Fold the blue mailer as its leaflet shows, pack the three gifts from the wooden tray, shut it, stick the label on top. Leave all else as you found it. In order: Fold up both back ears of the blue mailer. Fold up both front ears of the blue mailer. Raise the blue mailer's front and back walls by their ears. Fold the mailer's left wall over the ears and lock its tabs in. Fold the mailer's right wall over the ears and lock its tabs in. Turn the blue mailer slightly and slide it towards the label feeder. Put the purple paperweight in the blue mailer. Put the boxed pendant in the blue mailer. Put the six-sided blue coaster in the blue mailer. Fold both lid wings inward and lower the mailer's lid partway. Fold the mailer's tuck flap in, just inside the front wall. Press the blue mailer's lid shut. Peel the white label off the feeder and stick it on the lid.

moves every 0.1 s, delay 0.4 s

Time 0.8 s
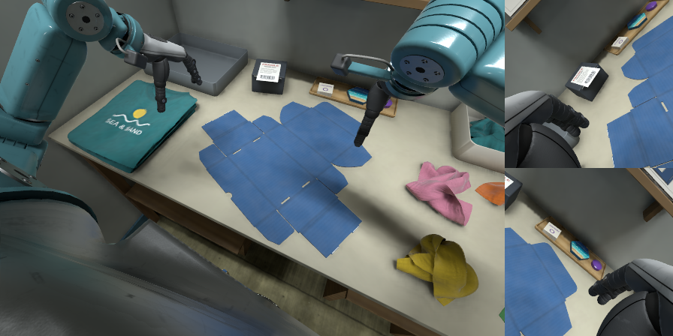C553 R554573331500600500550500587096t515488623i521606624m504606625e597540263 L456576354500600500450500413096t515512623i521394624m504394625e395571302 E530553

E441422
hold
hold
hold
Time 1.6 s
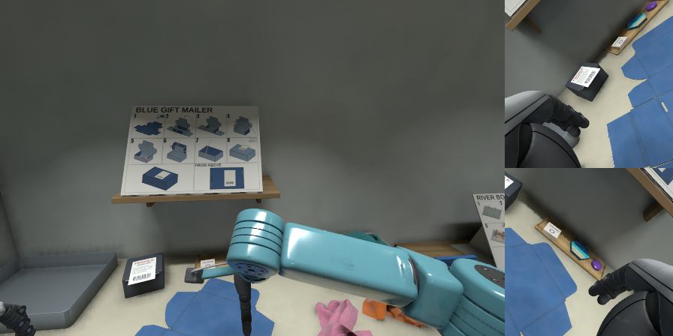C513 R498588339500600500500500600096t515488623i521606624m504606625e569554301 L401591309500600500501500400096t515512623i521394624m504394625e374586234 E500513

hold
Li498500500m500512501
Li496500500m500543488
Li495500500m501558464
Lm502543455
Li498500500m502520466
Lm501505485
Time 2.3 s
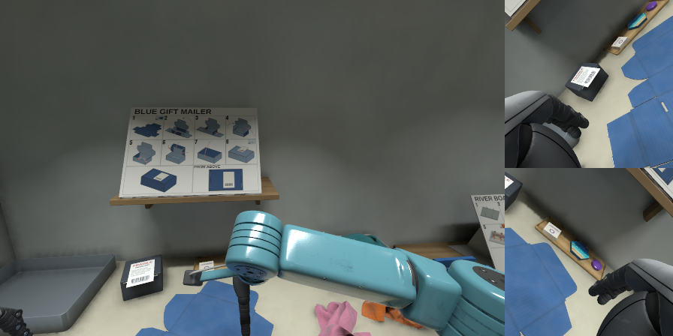C513 R498588339500600500499500600096t515488623i521606624m504606625e569554301 L401591309500600500501500400096t515512623i520394624m504402626e374586234 E500513

Lm500502493
Lm500500495
Rm500499500
Ri498500500m500488501
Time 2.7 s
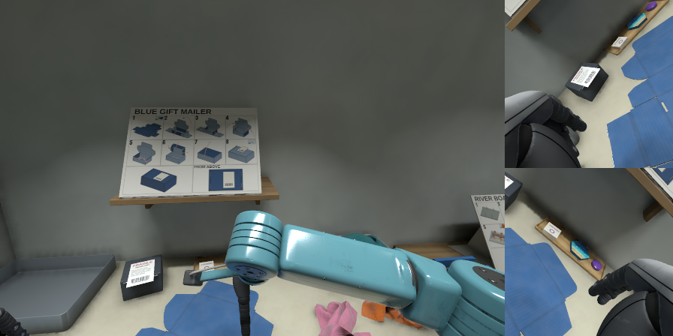C513 R498588339500600500499500600096t515488623i521606624m504606625e569554301 L401591309500600500501500400072t515512623i516395624m506456580e374586234 E500513

Ri496500500m500457488
Ri495500500m501442464
Rm502457455
Ri498500500m502481466
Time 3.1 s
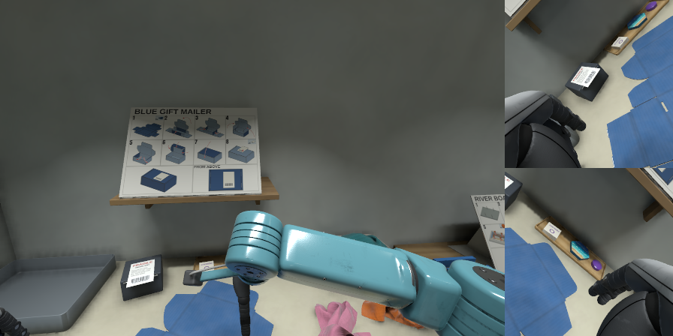C513 R498588339500600500499500600096t515488623i521606624m504606625e569554301 L401591309500600500501500400072t515512623i516395624m506456575e374586234 E500513

hold
Rm500498493
Rm500499495
R502501500500498500500t500505501i500495501 L502501501500502500500t500495501i500504501
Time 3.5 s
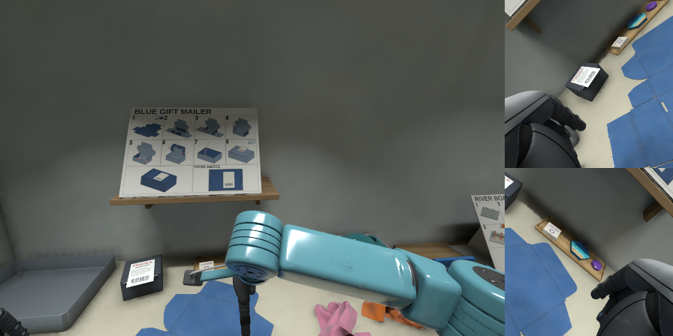C513 R498588339500600500499500600072t515488623i516604624m505546586e569554301 L401591309500600500501500400072t515512623i516394624m506456574e374586234 E500513

R506503500501495501500t500510501i500490501 L507503503501505499500t500490501i500510501
R511506500501491501500t500512501i500488501 L513505507502509499500t500488501i500511501
R515508500502486502500t500511499i499487495 L518507510502514498500t500489499i499513496
R518510500502483502500t500511494i500487488 L521508512502516498500t500489494i500513489
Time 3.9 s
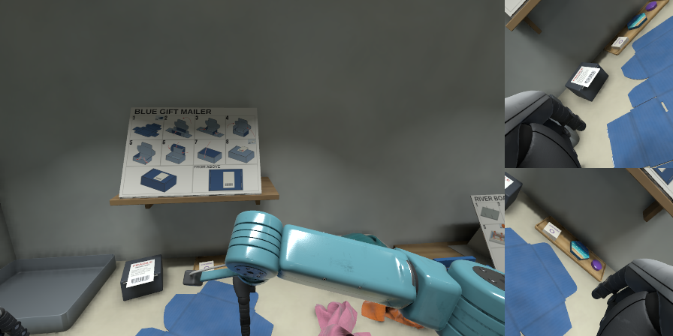C513 R498588339500600500499500600072t515488623i516605624m506544575e569554301 L401591309500600500501500400072t515512623i516395624m506456574e374586234 E500513

R520511500502482502500t500512486i501487483 L523509512503517498500t500488487i501514483
R521511499502482502500t500511484i501490487 L523509512503518498500t500489484i501511487
R521511499503482503500t501509488i501490494 L523510512503519497500t501490488i501510493
R520511500503482503500t501512494i501492499 L523510513503518497500t501488493i501508498
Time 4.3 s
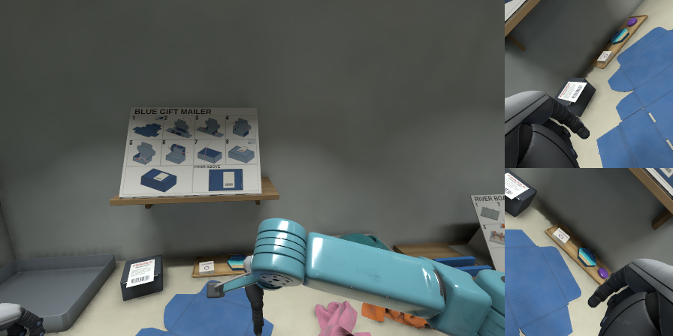C513 R503590339498600502484497599048t515502624i515588623m506543574e577557300 L407593313502600502485502401049t515498624i515411623m506456574e375587235 E500513

R520511501502482502500t500503499i501497499m500500499 L523509513503518497500t500496498i500502499m500500499
R521511501502482502500t500500499i500499500m500501500 L523509513503518498500i500501500m500501500
R521511500502482503500t500502499i500499500m500501500 L523510513503518498500t500499500i500502500
R521511500502482503500m500500501e525501482 L523510513503518498500
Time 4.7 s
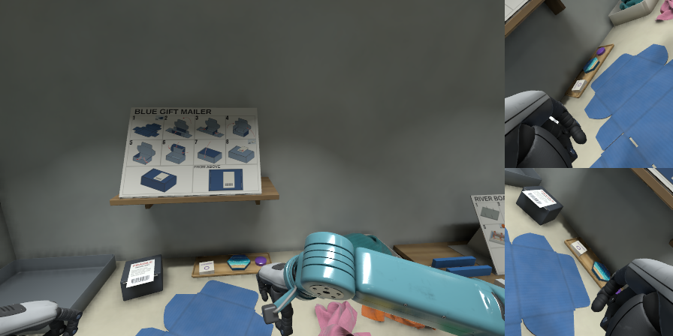C513 R511595339494600505459493591027t516517608i517573608m506543574e592562295 L417597318506600505460507409027t516483608i517427608m506456574e377589239 E500513

R520511500502482502500 L523509512502518497500t501497499
R520511500502482502500i500498500m500499500 L523509513502518497500t501496499i501504499m500499499
R520511500502481502500t501506499i501493498m500500497 L523510513503518498500t501491498i502509497m500500497
R521511501503481503500t501501500i500499500m500500499 L523510513503518498500t500500501i500500501m500499500
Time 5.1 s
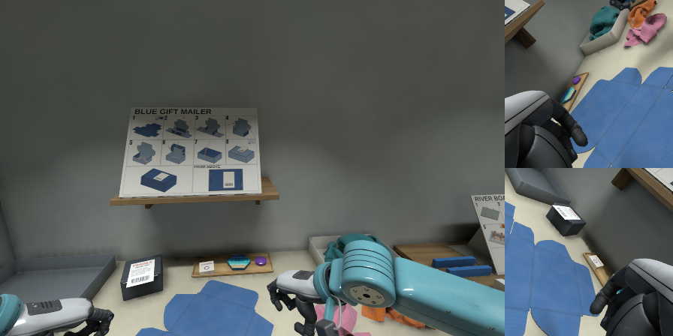C513 R519600339489599506437488577021t516521606i517570607m506544574e604565287 L427601323511599506438512423020t516479607i517430607m506457574e380592246 E500513

R521510501503482503500t501501501i500502501 L523509513503518497500t500501501i499496502m500500501
R521511501502482502500t500499501 L523509513503518497500
R520511500502481502500m500500501 L523510513503518498500
R520511500503481502500 L523510513503517498500
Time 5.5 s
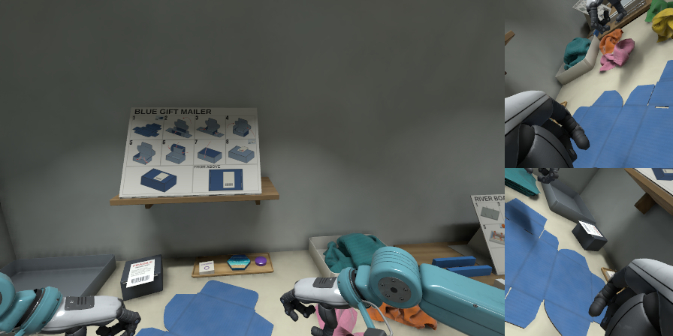C513 R527604339485599506421485560016t517524606i517567607m506543574e611566281 L436605328515599506422516439013t517474606i518435606m506457573e386595254 E500513

R520511501503482502500 L522509512502517498500
R517510501502484502500 L520508511502516498500
R513508500502487501500 L516507509502512499500
R509505500502491501500 L511505506502508499500
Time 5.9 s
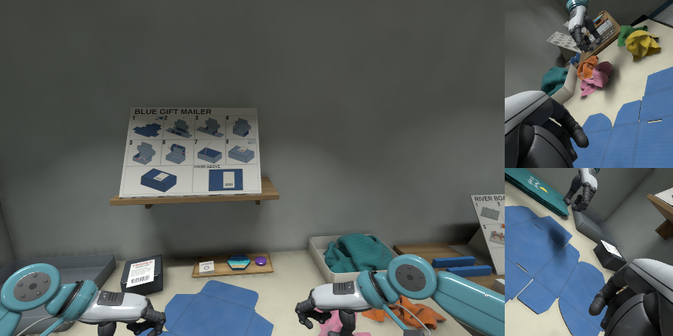C513 R535608339480598504409480536016t517525606i517569608m506544574e614569277 L445609334520598505410521463016t517475607i517431608m506457574e394596264 E500513

hold
hold
hold
B500503498
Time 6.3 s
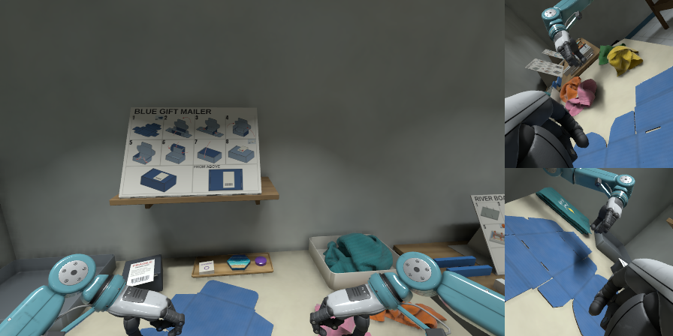C513 R543612340476597503404476513016t517525606i517569608m506543574e613573277 L454612338524597503404524486016t517475607i517431608m506457574e402596272 E500513

B499512493
B498526485
L498500500 B497540477
B497551471
B496558467
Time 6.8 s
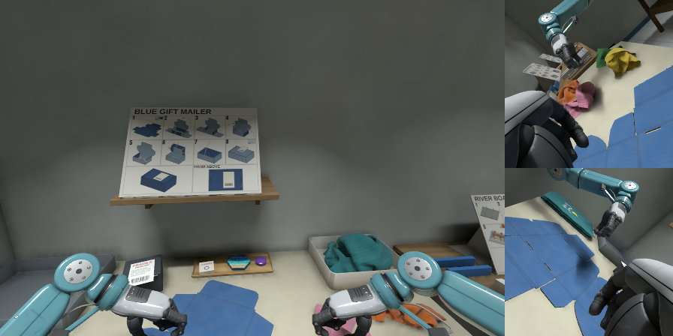C513 R543612340475597503404475511016t517525606i517569608m506543574e612573277 L455613339524597504404525488016t517475607i517431608m506457574e403596274 E500513

B496559466
B497557467
B497551471
B498541476
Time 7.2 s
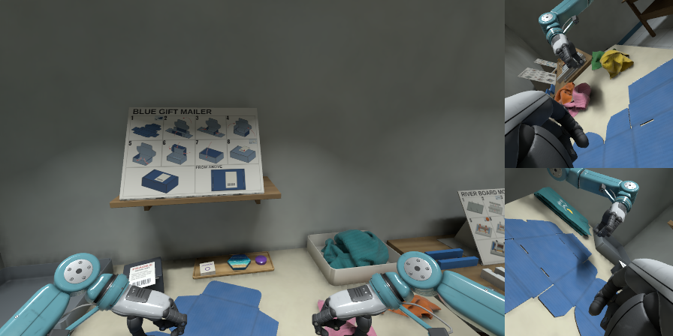C513 R543612340475597503404475511016t517525606i517569608m506543574e612573277 L455612339524597504404525487016t517475607i517431608m506457574e403596274 E500513

B498527484
B499513492
hold
hold
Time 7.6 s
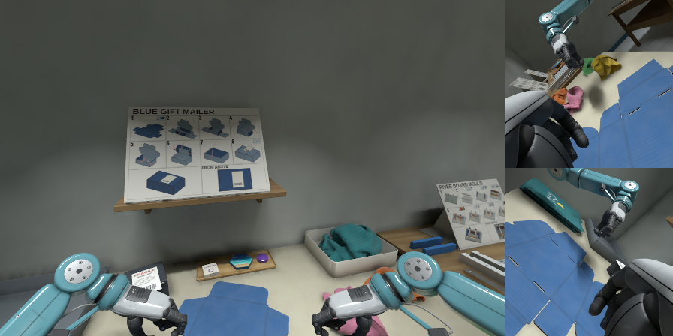C513 R543612340475597503404475511016t517525606i517569608m506543574e611573276 L455612339524597504404525487016t517475607i517431608m506457574e401596274 E500513

B500501499
B500503498
B499505498
B499505497
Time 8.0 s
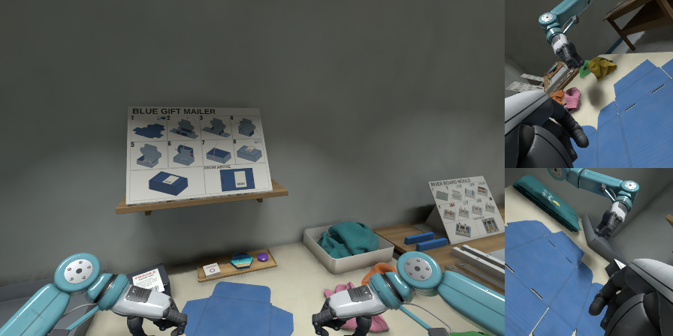C513 R543612340476597503404475511016t517525606i517569608m506543574e613573277 L455612339525597504404525487016t517475607i517431608m506457574e404596274 E500513

B500506496
B500507496
B499508496
B499508496
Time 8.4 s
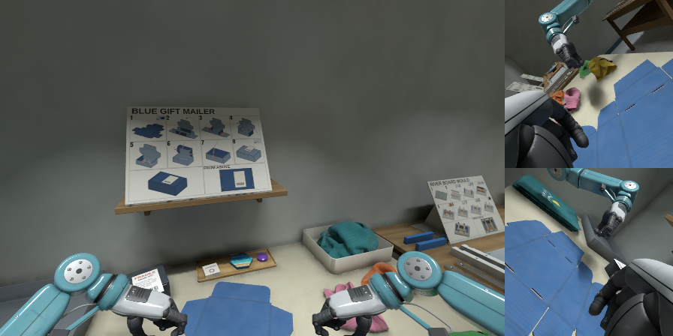C513 R543612340475597503404475511016t517525606i517569608m506543574e613573277 L455612339524597504404525487016t517475607i517431608m506457574e403596273 E500513

B499508496
B499509495
B499509494
B500510494
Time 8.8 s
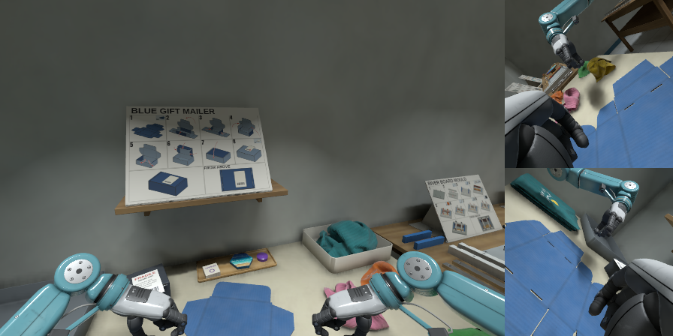C513 R543612340475597503404475511016t517525606i517569608m506543574e613573277 L455613339524597504404525487016t517475607i517431608m506457574e403596273 E500513

B500510494
B499510494
B499510494
B499511494
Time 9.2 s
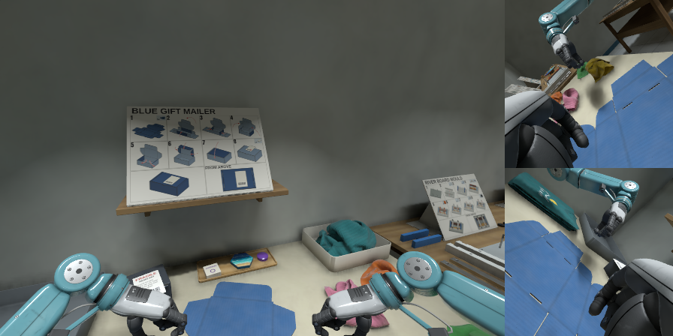C513 R543612340475597503404475511016t517525606i517569608m506543574e613573277 L455612339524597504404525487016t517475607i517431608m506457574e403596273 E500513

B499511494
R500500500 B499511494
B499510494
B499510494
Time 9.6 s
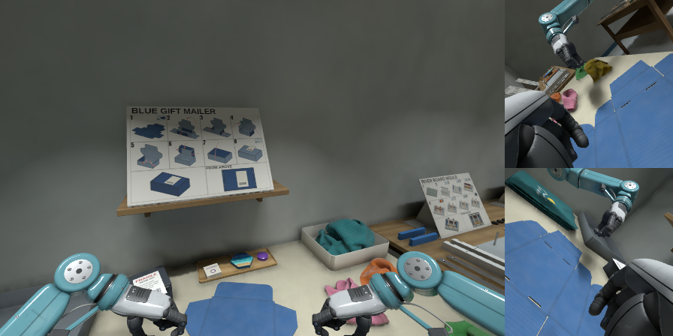C513 R543612340475597503404475511016t517525606i517569608m506543574e613573277 L455612339524597504404525487016t517475607i517431608m506457574e403596274 E500513

B499510494
B499510494
B499509495
B499508495
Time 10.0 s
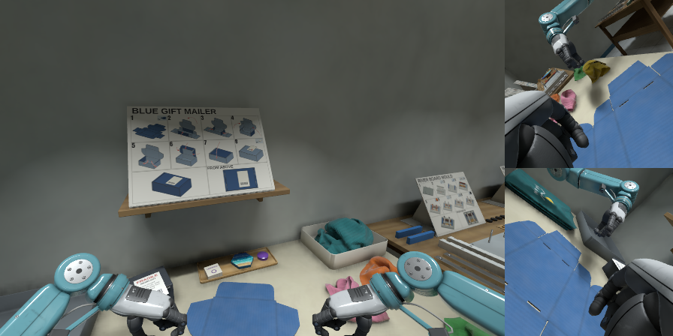C513 R543612340475597503404475511016t517525606i517569608m506543574e613573277 L455612339524597504404525487016t517475607i517431608m506457574e403596274 E500513

B500508496
B500507496
B499507496
B499506496
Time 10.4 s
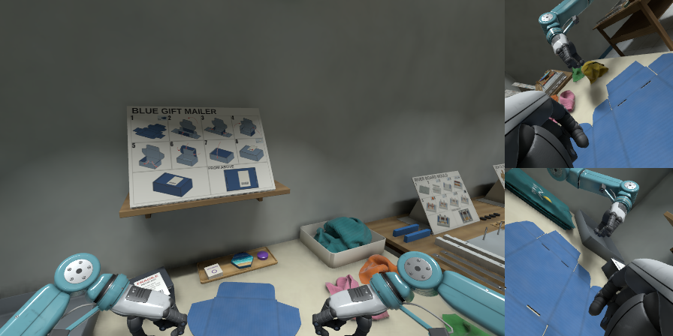C513 R543612340475597503404475511016t517525606i517569608m506543574e613573277 L455612339524597504404525487016t517475607i517431608m506457574e403596273 E500513

B500505497
B500504498
B500503498
B500502499
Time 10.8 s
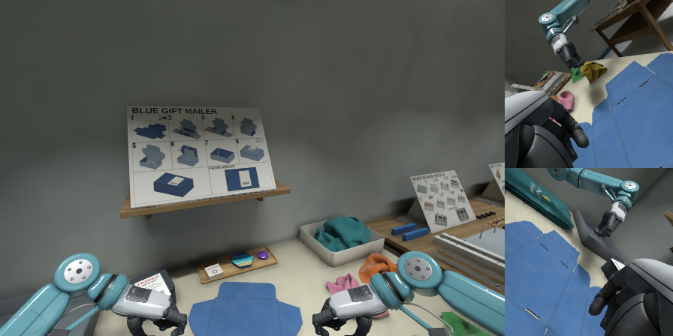C513 R543612340475597503404475511016t517525606i517569608m506543574e613573277 L455613339524597504404525487016t517475607i517431608m506457574e403596273 E500513

hold
hold
hold
hold
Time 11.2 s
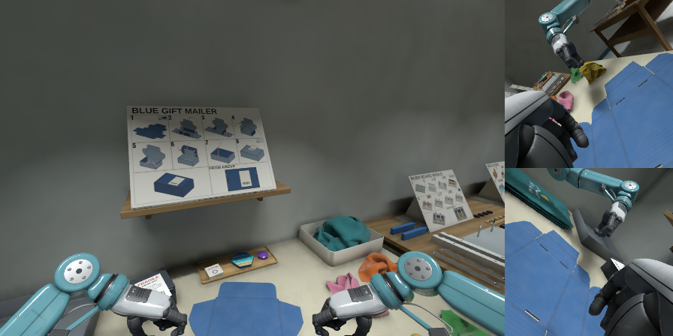C513 R543612340475597503404475511016t517525606i517569608m506543574e613573277 L455612339524597504404525487016t517475607i517431608m506457574e403596273 E500513

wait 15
E500511
E500536
E500569
E500595
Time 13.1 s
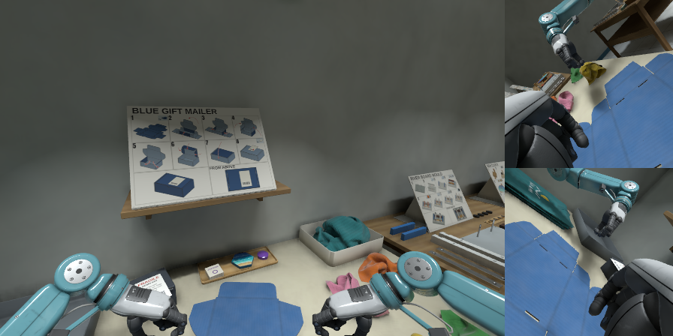C513 R543612340475597503404475511016t517525606i517569608m506543574e613573277 L455612339524597504404525487016t517475607i517431608m506457574e403596273 E500513

E500606
E500596
E500567
hold
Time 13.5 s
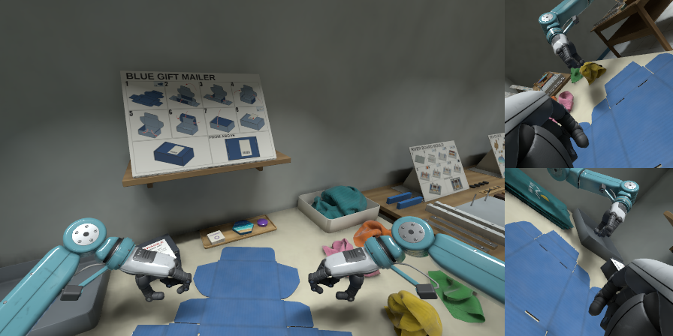C520 R543609340475597503404475511016t517525606i517569608m506543574e613570277 L455610339524597504404525487016t517475607i517431608m506457574e403593274 E500520

hold
hold
hold
hold
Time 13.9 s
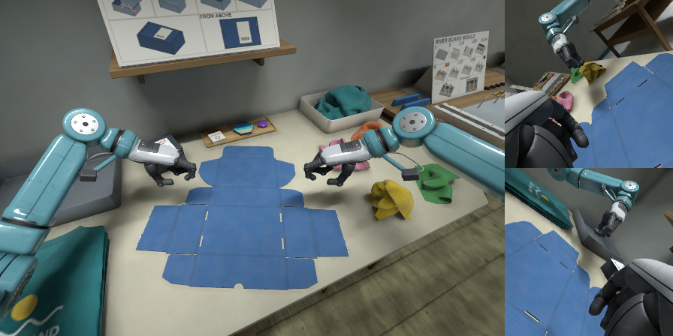C545 R543600343475597503404475510016t517525606i517569608m506543574e613561281 L455600342524597504404525487016t517475607i517431608m506457574e403584277 E500545

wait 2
Le494495500
Le485487500
Le481482500
Le481480500
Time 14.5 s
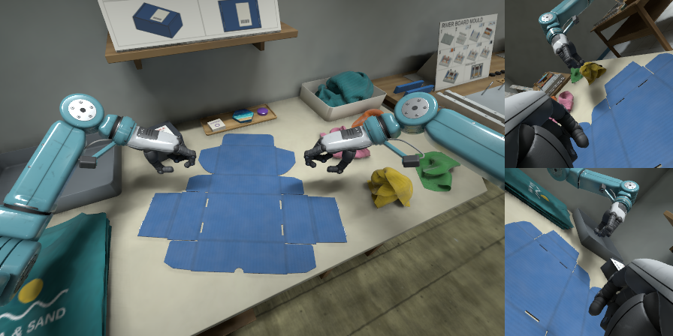C547 R543600344475597503404475510016t517525606i517569608m506543574e613560281 L455600343524597504404525487016t517475607i517431608m506457574e403583277 E500547

Le483479500
Le485479500
Le487480501
hold
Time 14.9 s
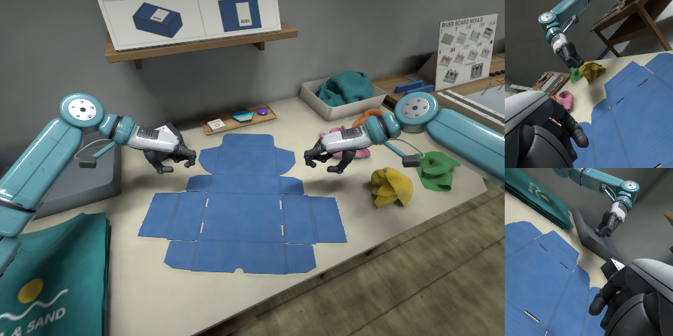C547 R543600344475597503404475510016t517525606i517569608m506543574e613560281 L455600343524597504404524487016t517475607i517431608m506457574e398578277 E500547

hold
hold
R498509504500501499500 L499510505500501501500
R495521509500501497500 L499520512500501503500e510501509
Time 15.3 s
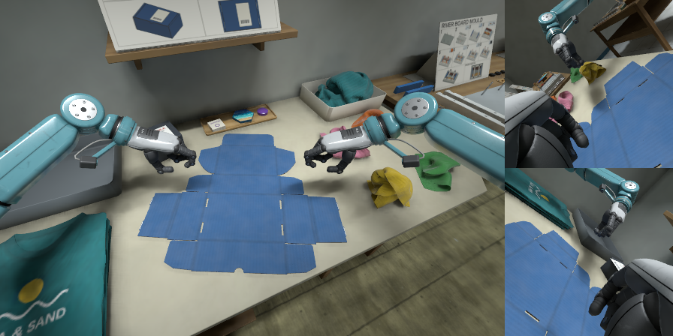C547 R543600344475597503404475510016t517525606i517569608m506543574e613560281 L455600343524597504404524487016t517475607i517431608m506457574e392570277 E500547

R491533514499502495500 L498531520499502504500
R489539518499503494500 L497538524499502505500
R489543519499503495500 L497544524499502505500
R490545517500502496500 L497544523500502505500
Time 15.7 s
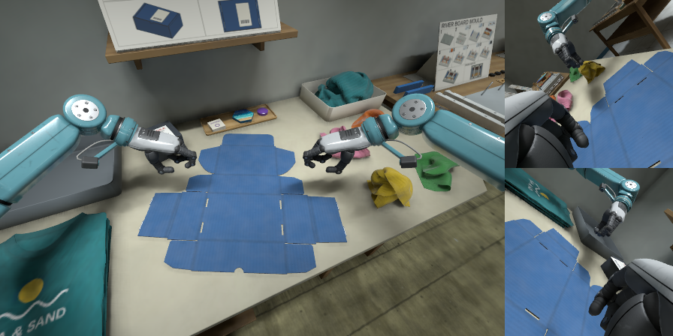C547 R542602345476597503404476511016t517525606i517569608m506543574e612561282 L455603344523597503404524488016t517475607i517431608m506457574e392570278 E500547

R493540511500501497500 L499539516
R496531506 L501532508
R498520503 L501522503
R499511502 L501512501
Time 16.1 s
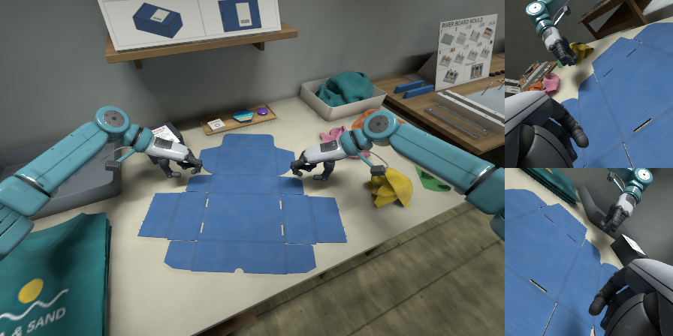C547 R538619352483599502402483515016t517525606i517569608m506543574e603566287 L453619353517598501402517491016t517475607i517431608m506457574e402571285 E500547

R500505500 L501505501500500501500
hold
L500500500
hold
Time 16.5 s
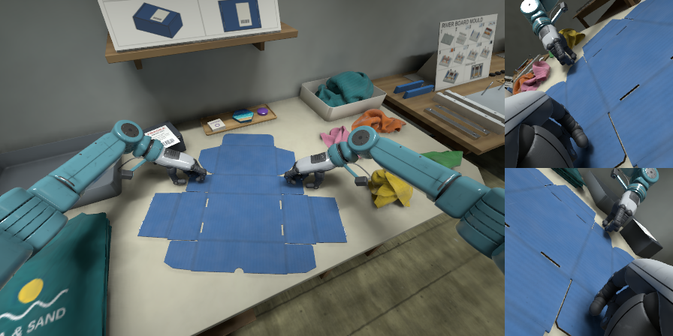C547 R537631354485599502402485515016t517525606i517569608m506543574e595572289 L453631357516599501402516491016t517475607i517431608m506457574e412574289 E500547

hold
R500502501 L500502500
R500503501 L500503500
R500503500 L500503500
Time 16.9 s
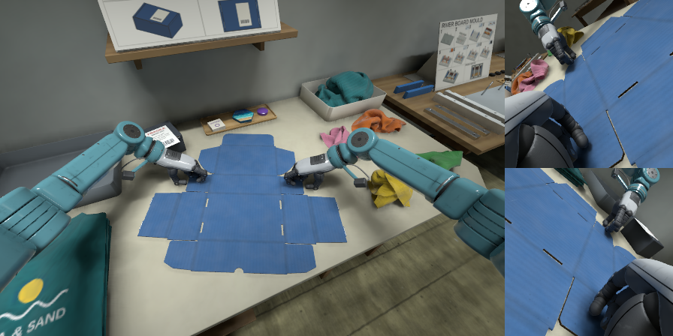C547 R537631354485599502402485515016t517525606i517569608m506543574e594572289 L453631357515599501402515491016t517475607i517431608m506457574e413574290 E500547

hold
hold
R496503500e499498502 L502502499
R493503500t500499501 L503503499
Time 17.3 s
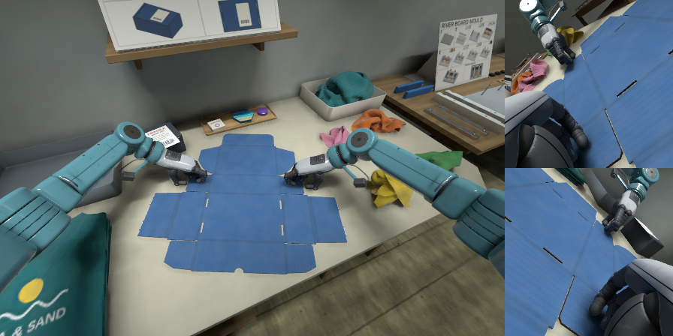C547 R537632355485599502402485515016t517525606i517569608m506543574e594573290 L453632357515599501402515491016t517475606i517431608m506457574e413574290 E500547

R491503500 L504503499t500501501
R493503500 L505503499
R494502500500499501500 L505502499
R494501500 L505501499
R495499500 L504499500500499499500
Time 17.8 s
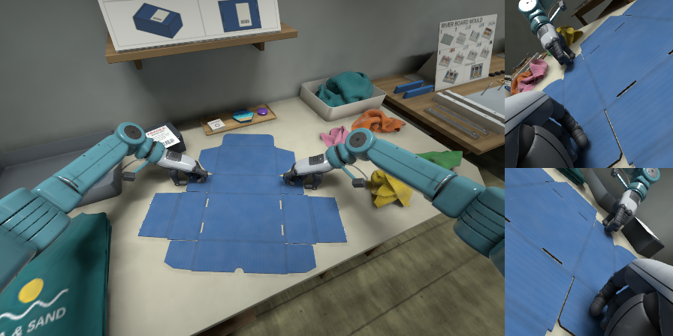C547 R536632355486599502402486515016t517525606i517569608m506543574e594572290 L454632357515599501401515491016t517475606i517431608m506457574e413574290 E500547

R495497499 L504497500500499498500
R495493499500500502500 L504493499500500498500t501498499
R494489500500500503500t500502499 L505489499500500498500
R493486500501500503500t500503498 L506487500500500497500t501497498
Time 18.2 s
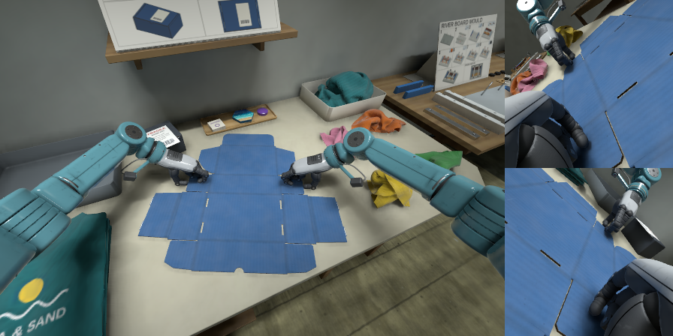C547 R535632355486599502402486515018t517523607i517569608m506543574e593572290 L454632357514599501401514491018t516477607i517431608m506457574e412574290 E500547

R492485500501500503500t500504498 L508486500t501496497
R490484500500500503500t500505497 L511484500500500497500
R487484500500500503500t500506497 L514483499500500497500t500495497e496495501
R483484500501500503500 L517484499500501496500t500494498
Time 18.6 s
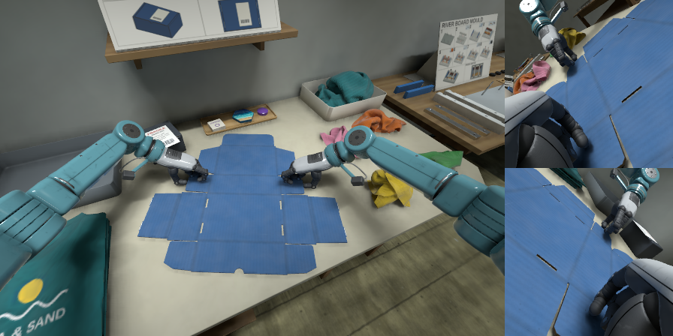C547 R534629354484599502402484515019t517522608i517569608m506543574e594571290 L455629356516599502402516491019t517478608i517431608m506457574e411574288 E500547

R480486501501499504500t501507498 L519487499500501496500t500494498
R477491501500499504500t501506498 L522491499500500496500
R475497501500500505500 L524497500500500495500
R475503501501500508500 L525503500500500492500t501497502
